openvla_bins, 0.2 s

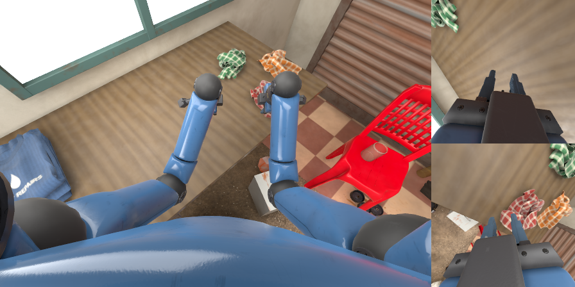R 193 -148 746, -1 6 100, -2 -100 6, 34. L -23 -142 744, -1 6 100, 3 100 -6, 34. Base. Camera 1523, 0 -47 -88

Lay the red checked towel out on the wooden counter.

128 128 128 128 128 128 92 128 128 128 128 128 128 93 143 109 119
